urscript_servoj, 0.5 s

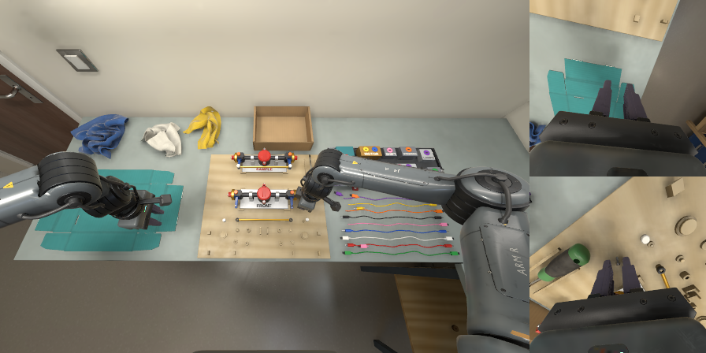R joints 76 33 -104 99 -68 -15 85, 431 -149 33, 1 3 -100, -94 35 0, 20. L joints 110 68 -123 129 -74 -3 -122, 348 331 172, 0 0 -100, -100 1 0, 25. Torso joints 678. Base. Head 0 66. Camera 219 0 768, 41 0 -91, 0 -100 0
servoj([1.3225, 0.5787, -1.8212, 1.7328, -1.1823, -0.2612, 1.4831]) # right
rq_move(201) # right
servoj([1.9253, 1.1935, -2.1515, 2.2588, -1.2955, -0.0596, -2.1297]) # left
rq_move(187) # left
set_torso([0.678])
set_base([0.000, 0.000, 0.0000])
set_head([-0.0024, 1.1520])

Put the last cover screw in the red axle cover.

servoj([1.3032, 0.5760, -1.8288, 1.7218, -1.1597, -0.2828, 1.4676]) # right
rq_move(255) # right
set_base([0.000, 0.000, -0.0002])
